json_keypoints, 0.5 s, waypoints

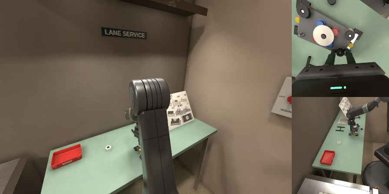R 494 228 58, 0 0 -100, -98 19 0, 33. Base. Camera -80 28 606, 90 27 -35, 29 -96 0
{"arm": {"points": [493.5, 227.3, 178.5, 519.6, 222.8, 58.5, 467.8, 232.6, 58.4]}, "base": [0.0, 0.0, 0.000]}

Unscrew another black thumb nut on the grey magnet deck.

{"arm": {"points": [493.6, 228.0, 178.4, 502.5, 223.3, 58.5, 484.8, 232.7, 58.4]}, "base": [0.2, 0.7, 0.000]}
